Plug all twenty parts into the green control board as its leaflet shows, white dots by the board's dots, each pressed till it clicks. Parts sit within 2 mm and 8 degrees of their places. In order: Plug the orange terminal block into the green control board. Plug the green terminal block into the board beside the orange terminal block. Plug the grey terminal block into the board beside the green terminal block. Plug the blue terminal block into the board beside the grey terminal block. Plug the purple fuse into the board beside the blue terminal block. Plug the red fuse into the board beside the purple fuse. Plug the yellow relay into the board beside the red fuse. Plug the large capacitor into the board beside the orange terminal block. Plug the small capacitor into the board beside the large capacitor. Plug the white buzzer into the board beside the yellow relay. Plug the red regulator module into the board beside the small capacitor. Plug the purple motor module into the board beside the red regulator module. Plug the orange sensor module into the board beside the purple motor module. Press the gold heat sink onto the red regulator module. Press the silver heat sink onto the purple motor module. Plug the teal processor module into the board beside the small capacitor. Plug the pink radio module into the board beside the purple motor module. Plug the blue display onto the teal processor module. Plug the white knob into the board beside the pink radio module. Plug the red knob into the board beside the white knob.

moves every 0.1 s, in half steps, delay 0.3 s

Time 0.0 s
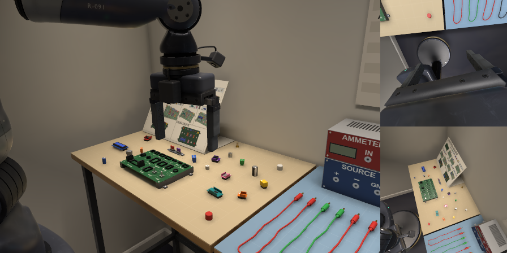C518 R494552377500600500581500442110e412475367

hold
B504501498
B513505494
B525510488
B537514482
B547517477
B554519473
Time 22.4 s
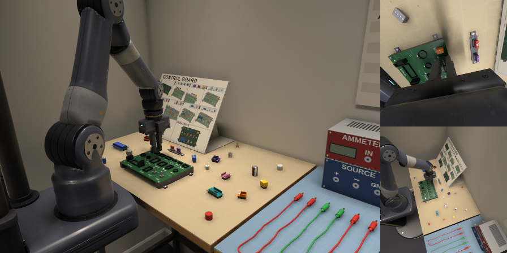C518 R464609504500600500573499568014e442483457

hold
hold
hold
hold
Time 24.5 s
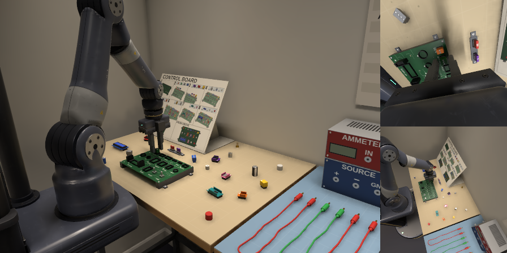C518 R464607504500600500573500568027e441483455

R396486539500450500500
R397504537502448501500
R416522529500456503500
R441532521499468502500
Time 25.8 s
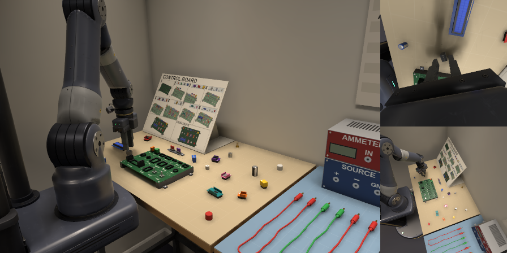C518 R435609515500600500532500595027e429484462

R500526497
R500520497
R501510498
hold
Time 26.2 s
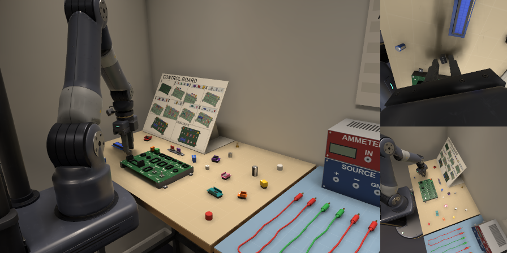C518 R435613515500600500532500595027e430486465

hold
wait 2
R500500497502500501473
hold
hold
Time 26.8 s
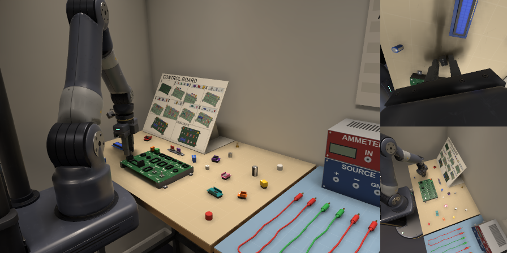C518 R435615515500600500532500595027e430487466

hold
hold
hold
R501488498
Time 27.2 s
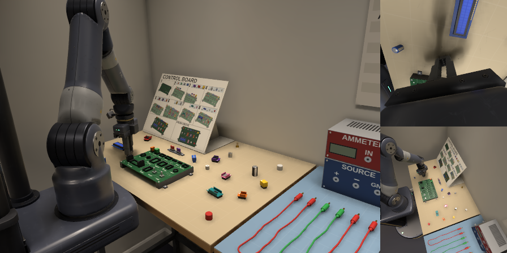C518 R434615515500600500532500595014e430487466

R501472498
R511444493500508500500
R528416484500522500500
R558418470500532500500
R592448454500538500500
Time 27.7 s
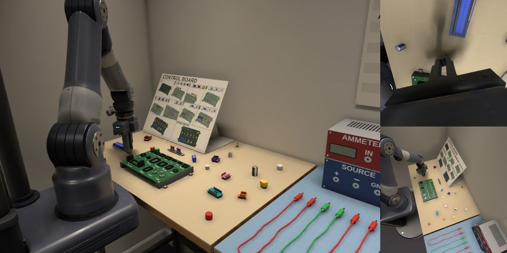C518 R435609515500600500534500594014e430484461

R614480443497542500500
R616500440498542499500
R597520451498534499500
R570540465498524499500
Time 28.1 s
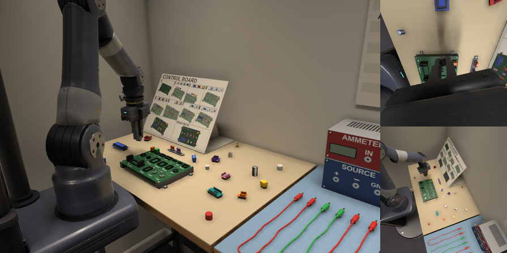C518 R450597508499600501555500584014e433479450

R541548479498514499500
R516540490501506498500
R503522497
R500508500
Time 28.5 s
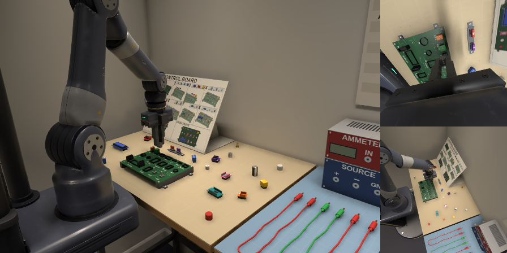C518 R469603499499600500573501569014e442481450

R500502500
hold
hold
hold
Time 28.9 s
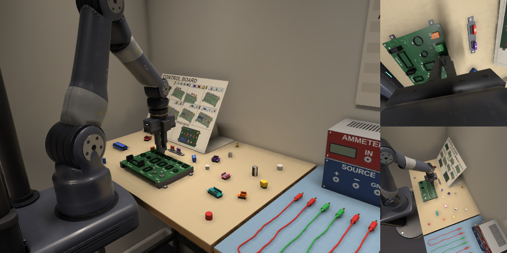C518 R469607498500600500573500568014e443482452

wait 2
R500502497
R500504497500502500500
R500504497
R501504498
R501506498
R500506500
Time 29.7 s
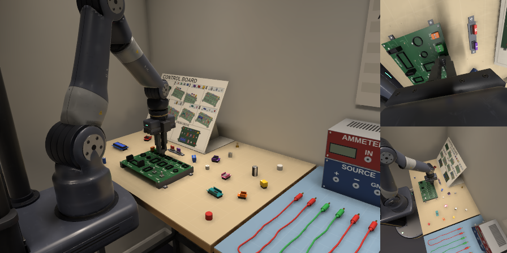C518 R469607498500600500574500568014e443482452

R498504499
R500506497
hold
hold
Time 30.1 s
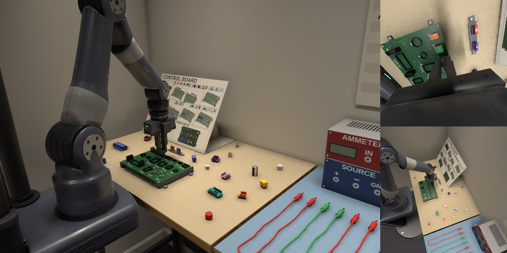C518 R469609498500600500574500568014e444482453

hold
R500508497
R500514497
R500520497
R500524497
R500526497
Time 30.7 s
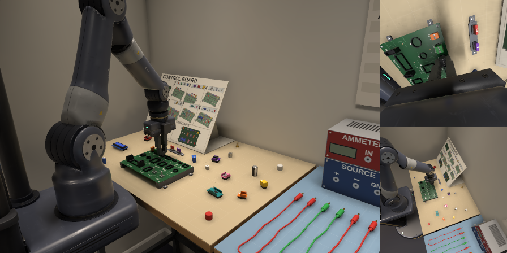C518 R469609498500600501574500568014e444483453

R500524497
R500514497
R500502497
R500500497
hold
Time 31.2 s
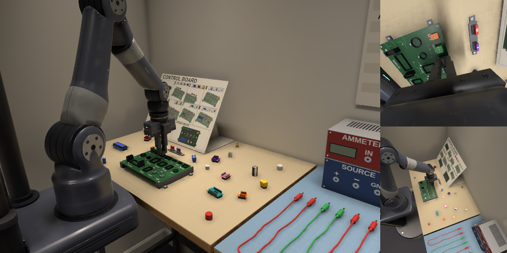C518 R469609498500600501574500568014e444483454

hold
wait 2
R500500497500500500513
hold
hold
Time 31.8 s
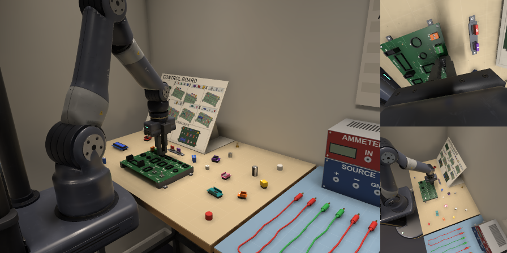C518 R469609498500600501574500568014e444483453

R500498500
R500488500
R500472500
R524464496500514500500
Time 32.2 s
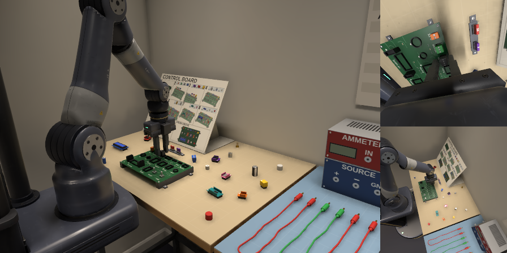C518 R469609498500600500574500568027e444483453

R566466492500538500500
R598478488500558500500
R610494486500570500500
R601512487500566500500
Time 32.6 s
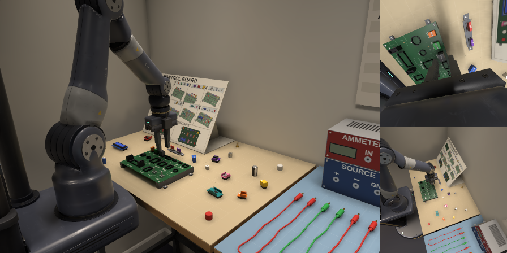C518 R475603498500600500582500557027e444481449

R576528490498552499500
R548534493498534499500
R520530498
R504520498501504498500
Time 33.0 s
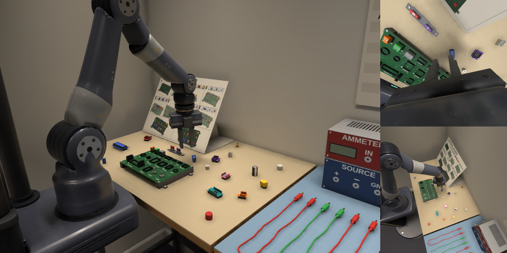C518 R496605495500600500599500515027e455485452

hold
R498502499500500500500
hold
hold
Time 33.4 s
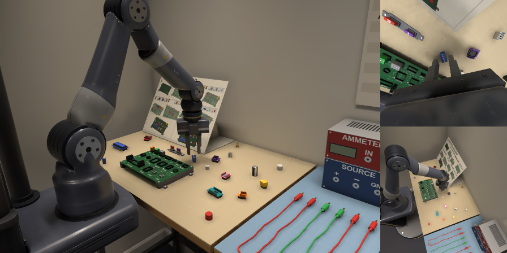C518 R498609495500600500600500508027e459488454

hold
R498510499
R500522500
R500524500
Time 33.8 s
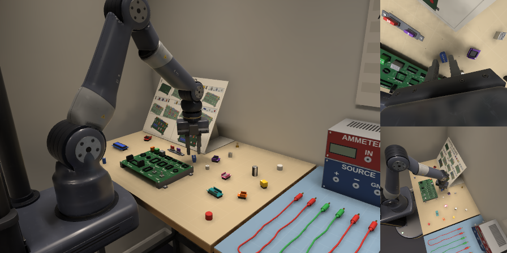C518 R498610495500600500600500508027e459488454

R501518498
R500510497
hold
R498500499
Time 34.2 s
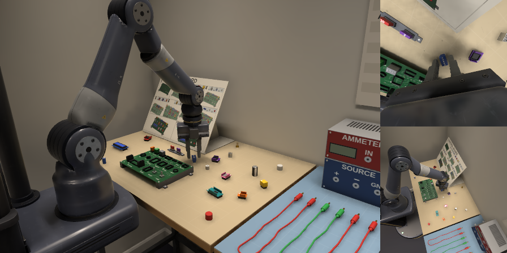C518 R498614496500600500600500508027e461490456

hold
hold
hold
R501498498500500500473
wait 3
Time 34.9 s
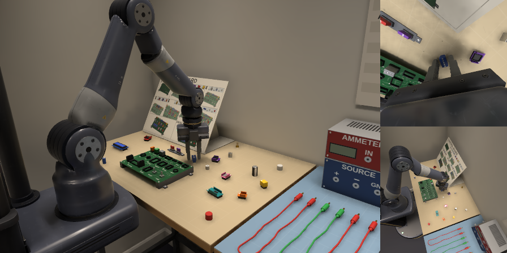C518 R498615495500600500600500508026e461490457

hold
hold
R498492499
R497476497500496500500
R485456496500480500500
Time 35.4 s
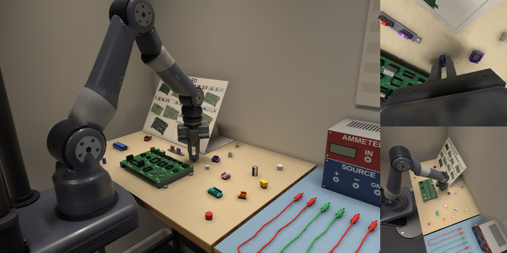C518 R498615495500600500600500508014e461490457

R464440494500456500500
R438444490500438500500
R416468485500430500500
R415494484500438500500
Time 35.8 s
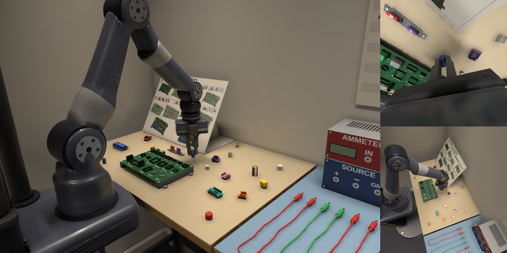C518 R495606495500600500597500524014e455486452

R428510487500454500500
R451516491502470501500
R478520495500486503500
R494516498
